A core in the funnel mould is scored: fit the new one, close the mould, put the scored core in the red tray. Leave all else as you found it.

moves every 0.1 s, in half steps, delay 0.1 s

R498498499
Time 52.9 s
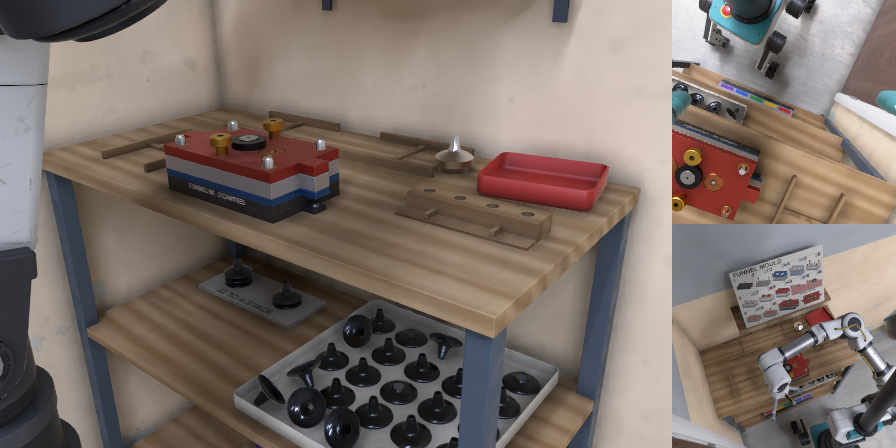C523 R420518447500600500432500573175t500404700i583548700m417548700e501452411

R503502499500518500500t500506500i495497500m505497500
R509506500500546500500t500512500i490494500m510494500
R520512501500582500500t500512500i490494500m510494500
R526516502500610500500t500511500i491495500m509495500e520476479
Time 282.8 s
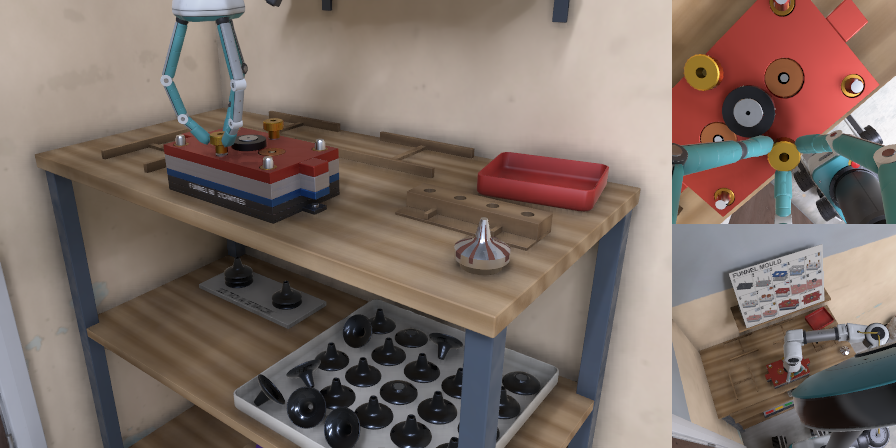C523 R462555453500600500445500417022t500483699i515509699m484508699e514471382

R497498501500632500500t500515495i482491493m519488492
R498498499500630500500t500514496i483491494m518489493
R496498498500630500500
R498498499500630500500e494478499
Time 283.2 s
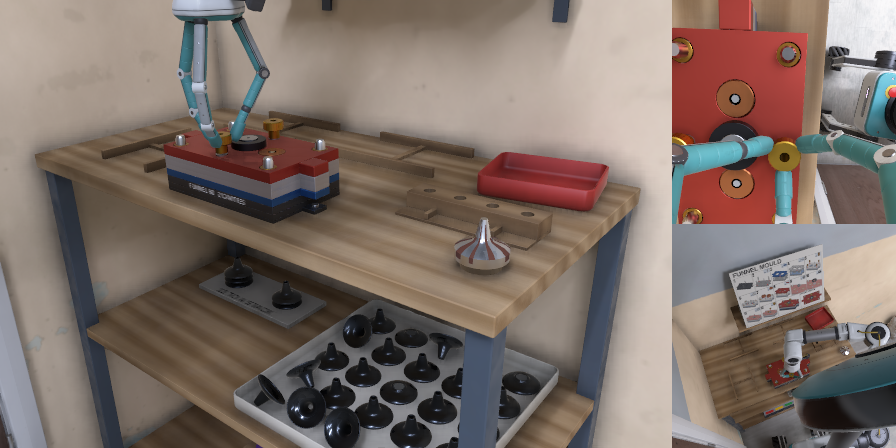C523 R462555453499600500402500480022t500483699i515509699m484509699e513467382

R496498500500630500500
R496498500500630500500
R497496501500624500500
R497498501500588500500
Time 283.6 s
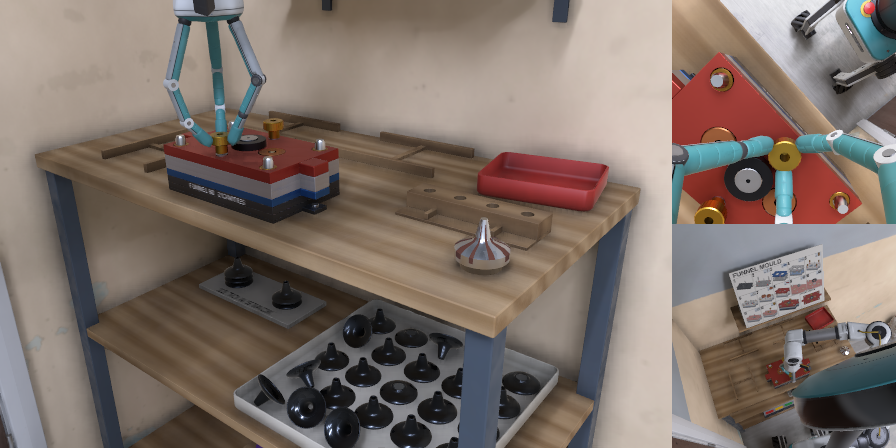C523 R462555453500600500416500554022t500483699i515509699m485509699e512462382

R497498501500546500500i482491493
hold
Rm517488493
hold
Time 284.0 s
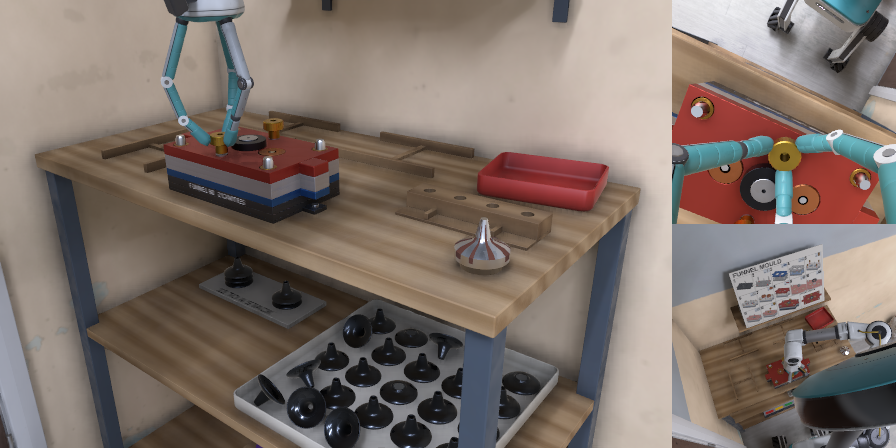C523 R462555453500600500429499570022t500483699i516509699m485509699e511461382

R497498501500498500500t500510497i486493495m513491495
R497498501500488500500t500503499i495498499m505497499
R497498501500472500500t500499500i501500500m500501500
R497498501500438500500t500499500i501501500m499501500e506510497
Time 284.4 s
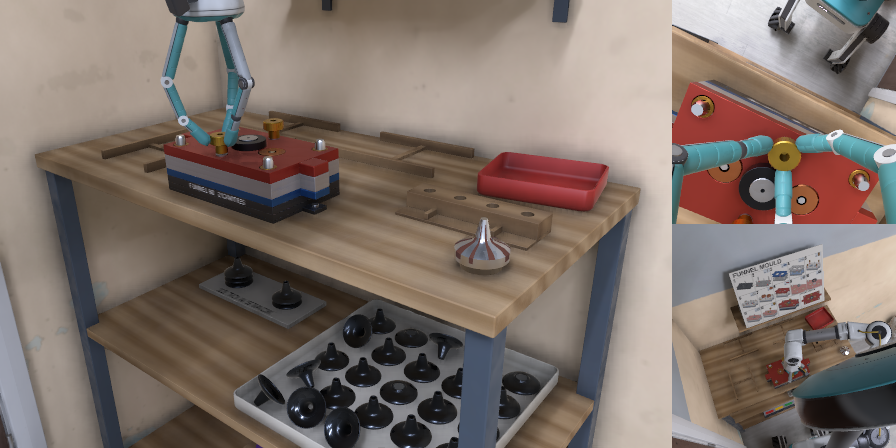C523 R462555453500600500424499565024t500482699i516510700m483509699e512462382

R497498501500406500500t500499500i502501500m499501500
R497498501500382500500t500498500i502501500m498501500
R496498498500374500500t500495500i504502500m496503500
R498498499501372498500t500495500
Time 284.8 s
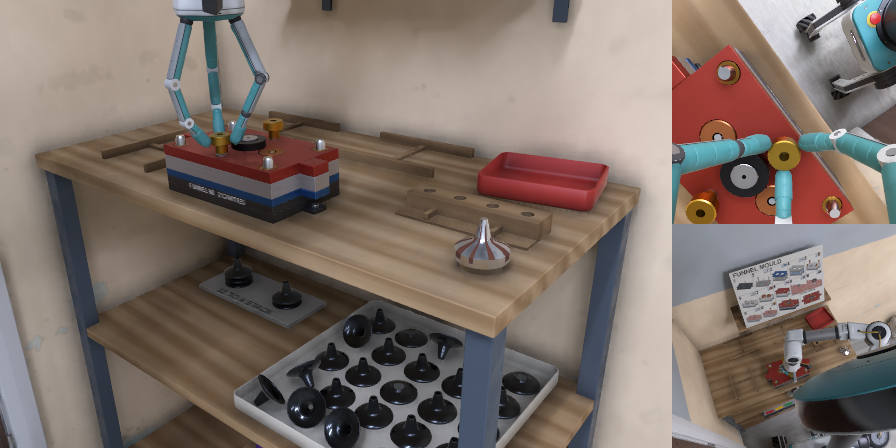C523 R462555453499600500400499509031t500479699i519512700m481511699e513465382

R496498498501372498500m497502500
R496498500501372498500i501500500e507522499
R497498501500372500500
R499498502500372500500
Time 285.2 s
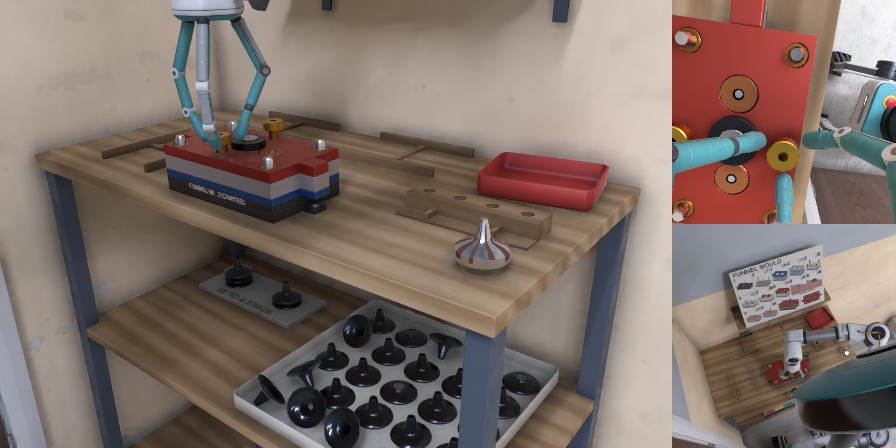C523 R462555453499600500423500437037t500475699i521513700m478512699e514469382

R497498501500372500500e505518498
R496498500501370498500
R496498500501370498500
R498498499501370498500
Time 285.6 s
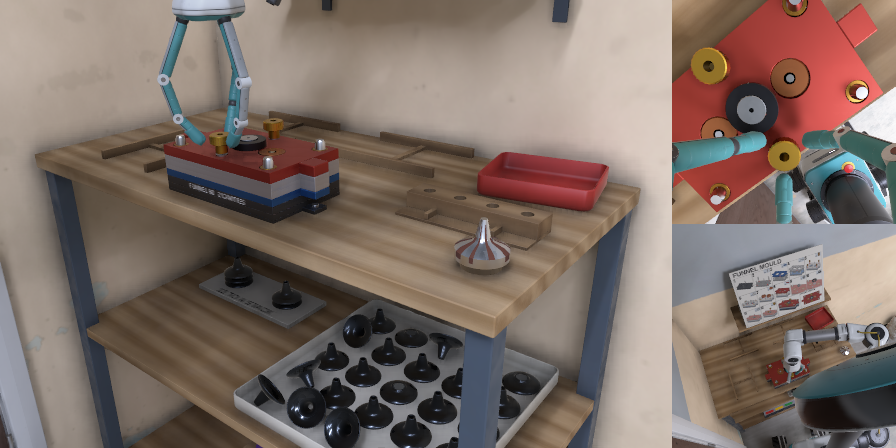C523 R462555453500600500489500401037t500475699i522513700m478513699e515472382

R498498499500372500500
R498498499500372500500e506520497
R496498500500372500500
R497498501500372500500
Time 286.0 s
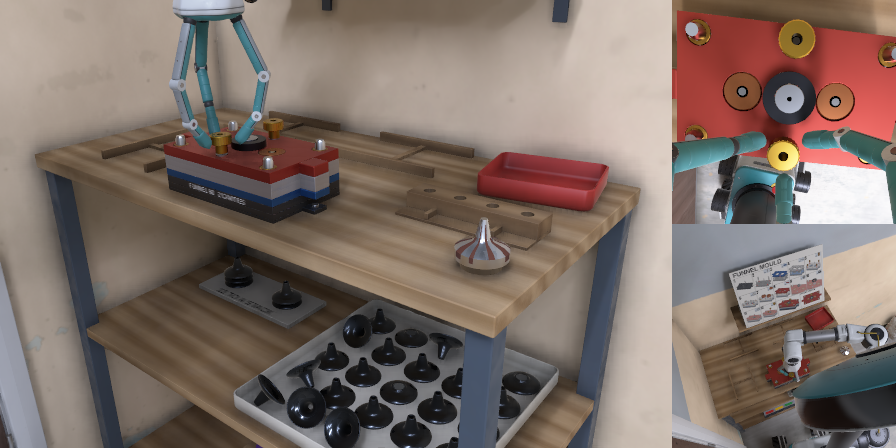C523 R462555453500600500561500421037t500475699i522513700m478513699e515476382

R497498501500372500500e504514497
R497498501500372500500
R497498501500372500500
R496500500500372500500
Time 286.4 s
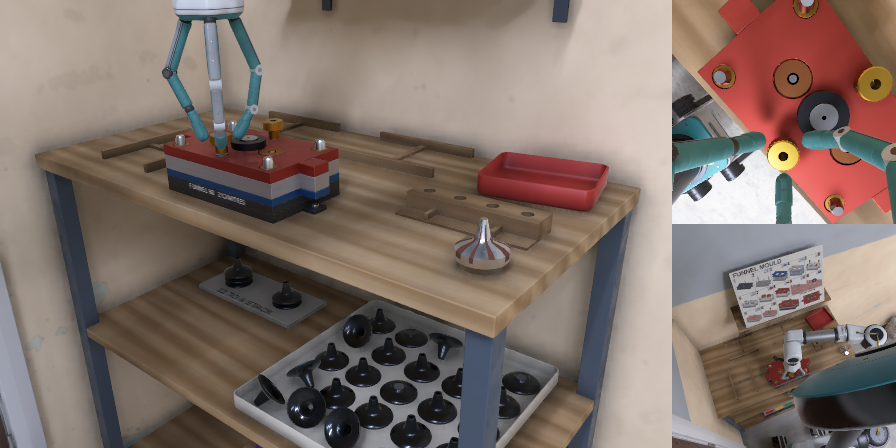C523 R462555453500600500599500486037t500475699i522513700m478513699e516478383

R498500499500370500500e506516494
R498498499500370500500
R498496499501372498500
R496498500500372500500
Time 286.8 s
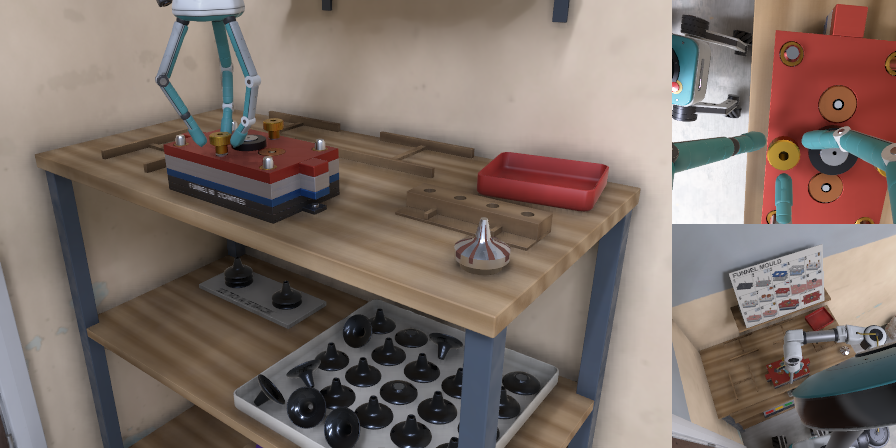C523 R462555453500600500581500559037t500475699i522513700m478513699e516481383

R496498500500378500500e505514496
R497498501500414500500
hold
R497498501500486500500
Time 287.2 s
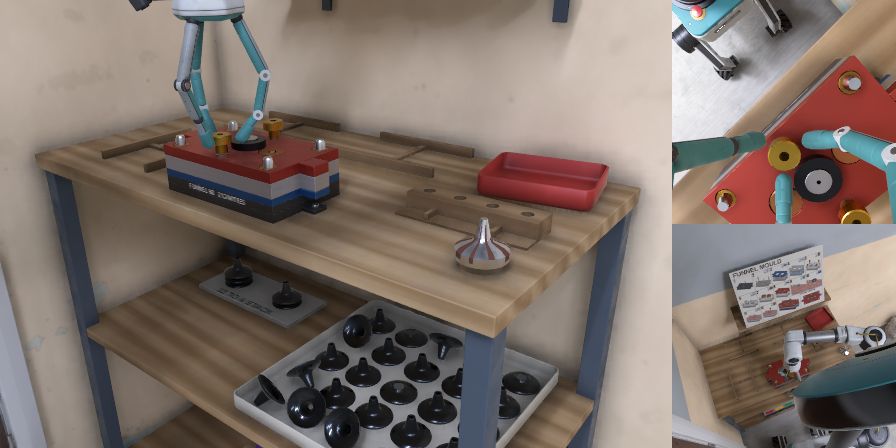C523 R462555453500600500537500593037t500475699i522513700m478513699e516482383

hold
hold
Rt500502500i497498500m502499500
Rt500508500i495497500m507496500
Rt500509500m509495500
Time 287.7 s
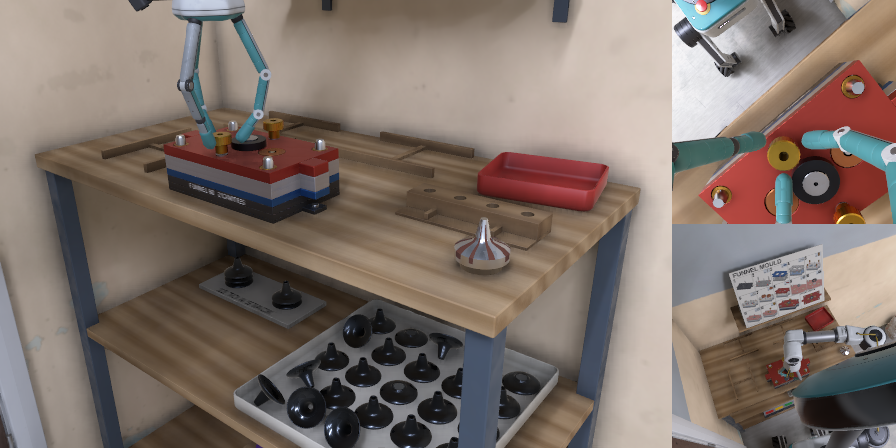C523 R462555453500600500535500594034t500477699i520512700m479512699e516482383

Rt500504500i495497500m504498500
Ri498499499
Rt500508497i489494496m511494496
Rt500515495i482490493m519489493
Rm518489492
R497498501500508500500
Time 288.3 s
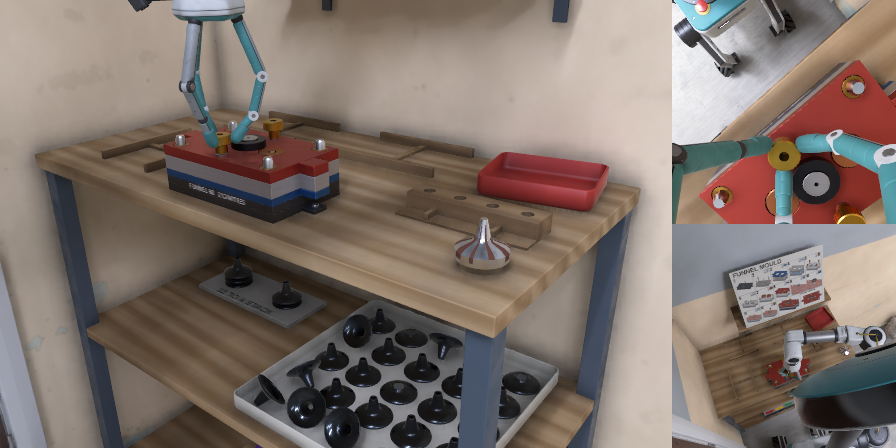C523 R462555453500600500536500593022t500483699i516509699m485509699e516482383

R497498501500544500500m517490493
R497498501500586500500
R497498501500616500500e501488494
R497498501498628499500
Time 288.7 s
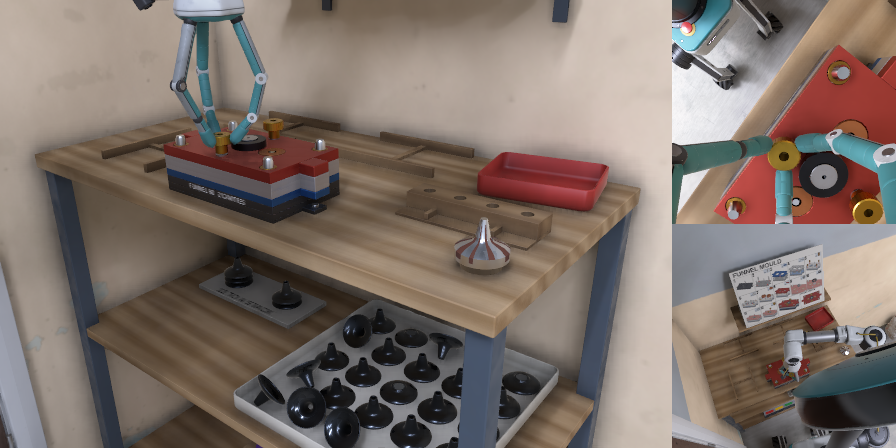C523 R462555453500600500569500572022t500482699i516508699m485509699e516482382

R497498501498630499500
R497498501500630500500
R497498501501632498500e501488494
R497498501501632498500t500515495i481491493m518488493
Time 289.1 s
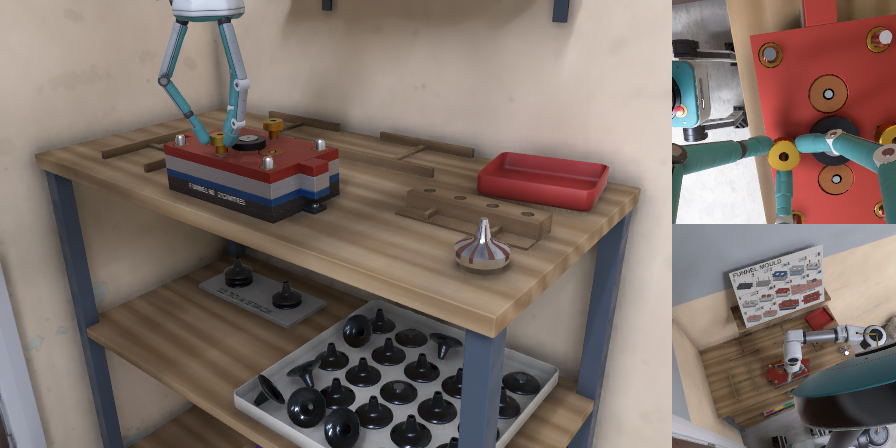C523 R462555453500600500600500502022t500482699i516508699m485509699e516479382

R497498501500632500500t500514495i482492493m516489493
R497498501500632500500t500516495i480490492m519487492e498484495
R498498499500632500500t500513496i483490494m517489493
R498496499500632500500
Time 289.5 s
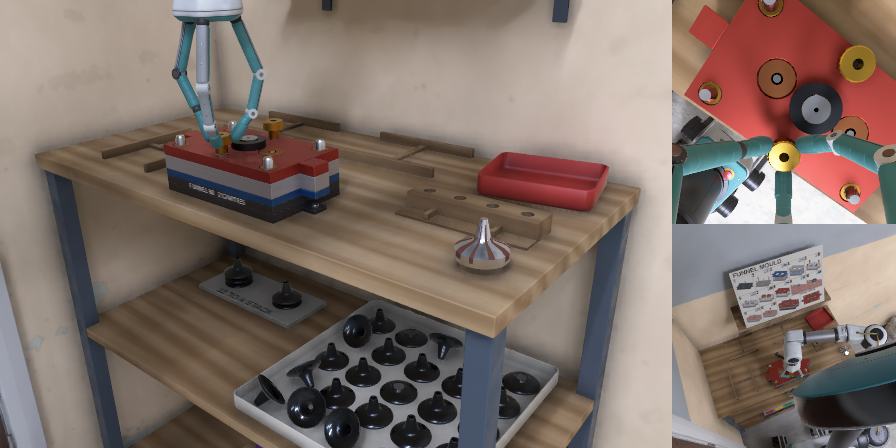C523 R462555453500600500572500430022t500483699i515509699m484508699e515476382

R498498499500630500500
R498498499500630500500e498482495
R497498501500632500500
R497496501500632500500t500514495i482490493m519488492
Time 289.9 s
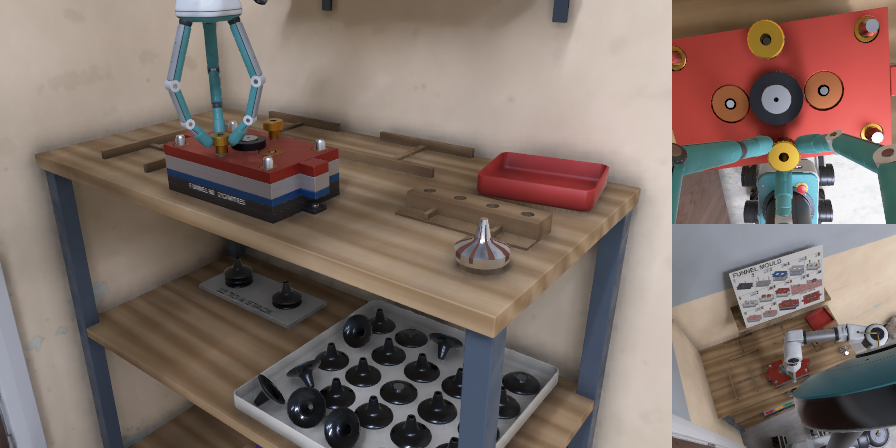C523 R462555453500600500502500400022t500483699i515509699m485509699e515473382

R498498499500632500500t500513496i483491494m517489493
R498498499500632500500e498484495
R497498501500632500500m517488493
R497498501500632500500e496476495
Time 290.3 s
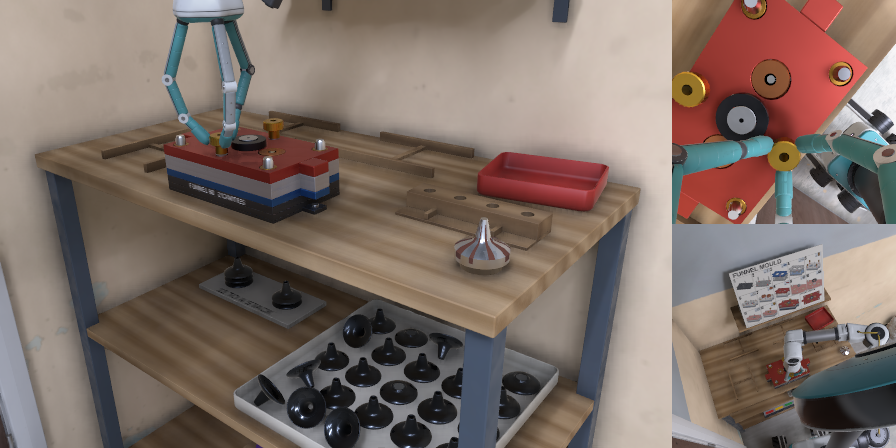C523 R462555453500600501430500429022t500483699i515509699m485509699e514470382

R497498501499630502500
R497498501500630500500
R497498501500632500500
R498498499500632500500e494476499
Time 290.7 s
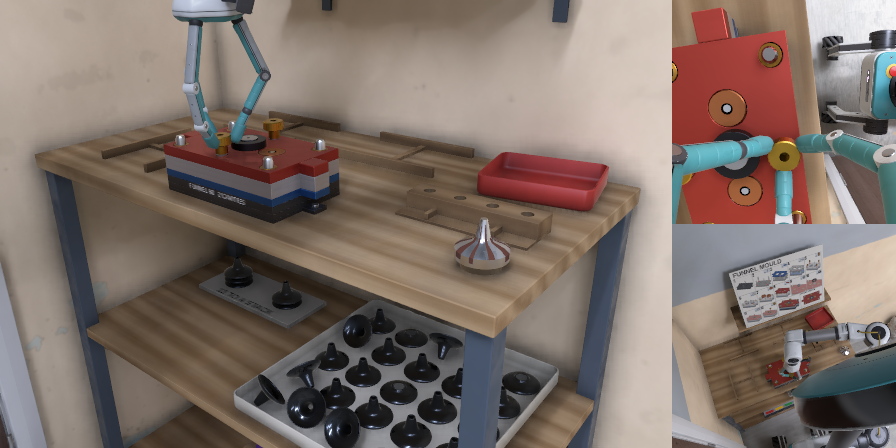C523 R462555453500600500400500499022t500483699i515509699m485509699e513466382

R497498501500632500500
R497498501500624500500t500514496i482490493m518488492
R497498501500588500500t500513496i483490493m517488493
Ri483491493
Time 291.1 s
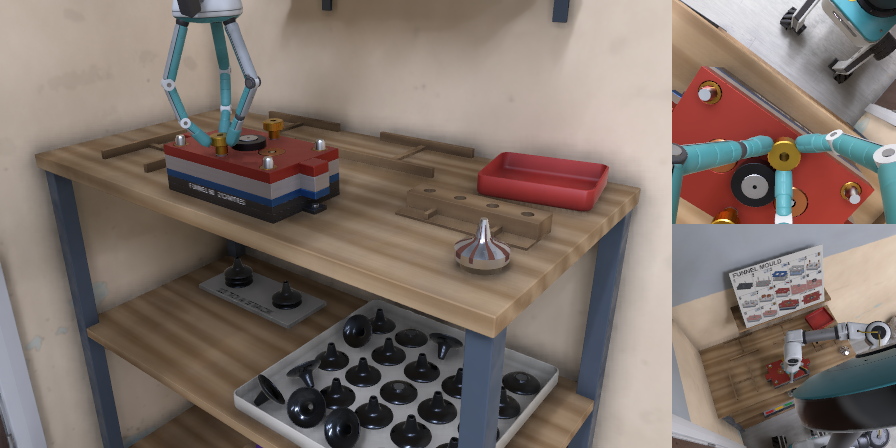C523 R462555453500600500424500565022t500483699i516509699m485508699e512462382

hold
hold
hold
R497496501500490500500t500510497i487493495m513491495
R497496501500472500500t500503499i495498499m504497499
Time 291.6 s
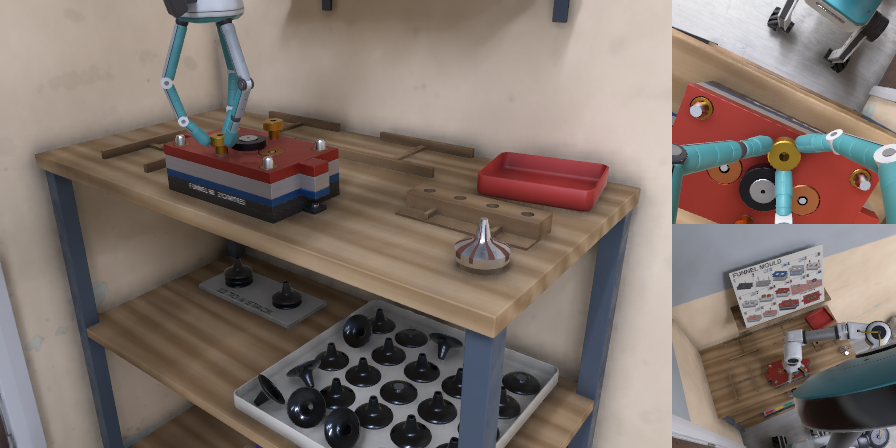C523 R462555453500600500428500570022t500483699i516509699m485508699e512462382

R497498501500434500500t500499500i501500500m499500500
R498498499500398500500t500499500i501500500m499501500e508520498
R498498499500374500500t500498500i502500500m499501500
R496498500500364500500t500498500i502500500m499502500
